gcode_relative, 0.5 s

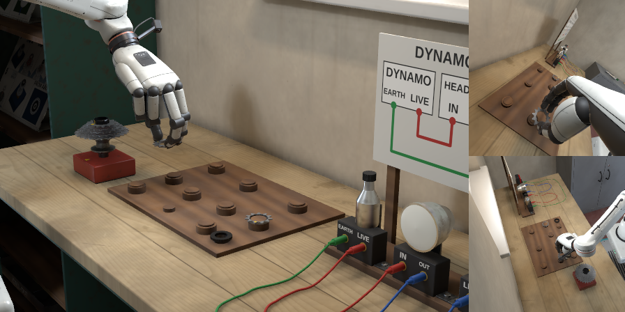R 563 167 112, 7 0 -100, 25 -97 2, 33, tips 22 41 176, 34 94 178, 9 97 178, -14 60 80, -31 60 73. Camera 16 -1311 581, 41 86 -31, 90 -43 -1

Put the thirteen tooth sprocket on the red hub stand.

G91 G1 X-31.2 Y41.2 Z42.7 A-0.9 B-9.0 C16.6 S17.6
